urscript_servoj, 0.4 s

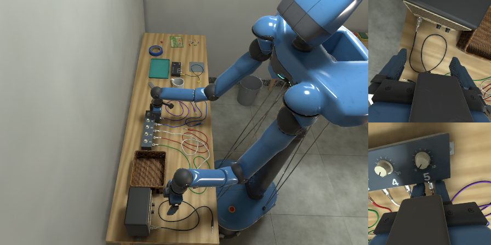R joints 9 26 64 0 -90 -3, 583 -295 37, 0 0 -100, -11 -99 0, 24. L joints 16 19 106 3 -111 -12, 551 339 208, 24 1 -97, 5 -100 0, 94. Torso joints 725. Base. Camera 585 805 1373, -10 -61 -78, -99 10 5
servoj([0.1557, 0.4511, 1.1161, -0.0040, -1.5665, -0.0461]) # right
rq_move(190) # right
servoj([0.2790, 0.3264, 1.8416, 0.0545, -1.9339, -0.2010]) # left
rq_move(0) # left
set_torso([0.725])
set_base([0.000, 0.000, 0.0000])

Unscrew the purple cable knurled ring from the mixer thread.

servoj([0.2407, 0.3465, 1.2480, 0.1834, -1.4723, -0.1202]) # right
rq_move(182) # right
servoj([0.2777, 0.3236, 1.8493, 0.0537, -1.9373, -0.2000]) # left
